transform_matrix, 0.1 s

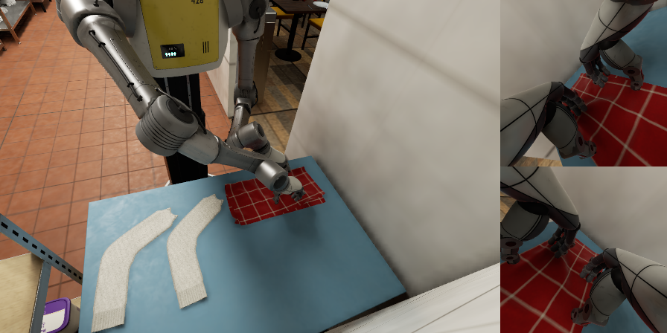R 516 215 883, 0 -1 -100, 2 100 -1, 59, tips 12 13 134, 25 88 135, 7 89 136, -11 89 131. L 408 229 885, 0 0 -100, -50 -87 -1, 60, tips 12 -13 134, 25 -89 136, 7 -89 136, -11 -89 132. Base. Camera 872 -219 1642, -54 38 -75, 48 87 10
right matrix: -1.000 0.019 0.004 0.516 0.019 1.000 -0.006 0.215 -0.004 -0.006 -1.000 0.883; gripper: 0.059; thumb: 0.012 0.013 0.134; index: 0.025 0.088 0.135; middle: 0.007 0.089 0.136; ring: -0.011 0.089 0.131
left matrix: 0.866 -0.500 0.003 0.408 -0.500 -0.866 0.004 0.229 0.001 -0.005 -1.000 0.885; gripper: 0.060; thumb: 0.012 -0.013 0.134; index: 0.025 -0.089 0.136; middle: 0.007 -0.089 0.136; ring: -0.011 -0.089 0.132
base: 0.000 0.000 0.000

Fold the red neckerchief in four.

right matrix: -1.000 0.020 0.003 0.515 0.020 1.000 -0.008 0.216 -0.003 -0.008 -1.000 0.864; thumb: 0.013 0.013 0.134; index: 0.026 0.088 0.135; middle: 0.007 0.088 0.135
left matrix: 0.866 -0.500 -0.003 0.407 -0.500 -0.866 -0.004 0.228 -0.001 0.005 -1.000 0.865; thumb: 0.012 -0.012 0.134; middle: 0.007 -0.088 0.135
